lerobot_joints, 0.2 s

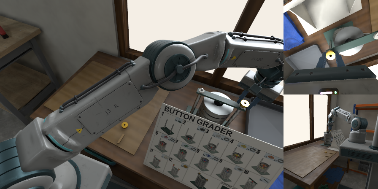R joints 35 65 -33 43 31 78 147, 542 -507 248, 0 0 -100, 41 91 0, 29. Torso joints 588. Base. Camera 59 -264 753, 59 21 -78, 35 -94 2
{"j1.pos": 35.2, "j2.pos": 64.8, "j3.pos": -33.4, "j4.pos": 43.2, "j5.pos": 30.7, "j6.pos": 78.3, "j7.pos": 146.6, "grip.pos": 26, "t1.pos": 588.1, "forward.pos": 0.0, "left.pos": 0.0, "turn_left.pos": 0.0}

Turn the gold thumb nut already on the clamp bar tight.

{"j1.pos": 35.2, "j2.pos": 64.9, "j3.pos": -33.3, "j4.pos": 43.0, "j5.pos": 30.6, "j6.pos": 78.3, "j7.pos": 146.6, "grip.pos": 37, "t1.pos": 588.1, "forward.pos": 0.2, "left.pos": -0.1, "turn_left.pos": 0.0}
